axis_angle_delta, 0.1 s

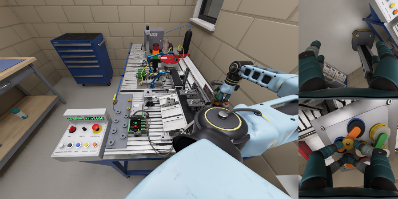R 101 -690 109, 0 0 -100, 46 -89 0, 17, tips 18 -17 130, 19 16 131, -19 4 126, -19 -6 127. L 379 300 305, 0 0 -100, 0 -100 0, 112, tips 19 66 131, 19 -66 131, -19 -66 131, -19 66 131. Base. Head -46 46. Camera 107 -59 571, 49 -50 -72, -72 -70 0

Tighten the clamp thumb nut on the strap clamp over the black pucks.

right position: -0.2 0.5 0.0; rotation: 0.00 0.00 -1.00 15.4; gripper: 0.2; thumb: 0.0 2.7 -1.5; index: 0.0 -4.1 -2.9; middle: 0.0 -2.6 -2.1; ring: 0.0 2.7 -2.1
left position: 0.0 0.0 0.0
